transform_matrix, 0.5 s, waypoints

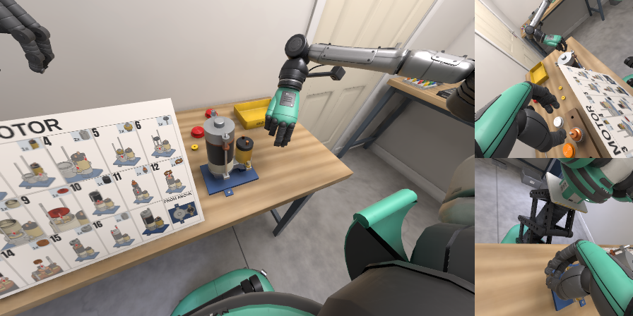R 399 -297 120, -1 0 -100, -78 63 0, 0, tips 15 40 123, 24 55 125, 6 53 124, -10 43 56, -22 42 51. L 496 163 327, 1 0 -100, -1 100 0, 36, tips 15 -21 124, 24 -73 125, 6 -72 125, -10 -40 66, -22 -39 59. Base. Camera 137 -33 422, 60 -30 -74, -39 -92 5
right matrix: -0.629 -0.777 -0.006 0.399 -0.777 0.629 -0.001 -0.297 0.005 0.004 -1.000 0.120; gripper: 0.000; thumb: 0.015 0.040 0.123; index: 0.024 0.055 0.125; middle: 0.006 0.053 0.124; ring: -0.010 0.043 0.056; little: -0.022 0.042 0.051
left matrix: -1.000 -0.013 0.007 0.496 -0.013 1.000 0.005 0.163 -0.007 0.004 -1.000 0.327; gripper: 0.036; thumb: 0.015 -0.021 0.124; index: 0.024 -0.073 0.125; middle: 0.006 -0.072 0.125; ring: -0.010 -0.040 0.066; little: -0.022 -0.039 0.059
base: 0.000 0.000 0.000

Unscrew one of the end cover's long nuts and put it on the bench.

right matrix: -0.819 -0.574 0.002 0.399 -0.574 0.819 0.004 -0.301 -0.004 0.002 -1.000 0.034; thumb: 0.016 0.049 0.120; index: 0.023 0.049 0.123; middle: 0.006 0.050 0.122; ring: -0.011 0.043 0.056; little: -0.021 0.041 0.051
left matrix: -1.000 -0.013 0.007 0.495 -0.013 1.000 0.005 0.163 -0.007 0.005 -1.000 0.327; gripper: 0.037; index: 0.024 -0.072 0.125; little: -0.021 -0.039 0.060
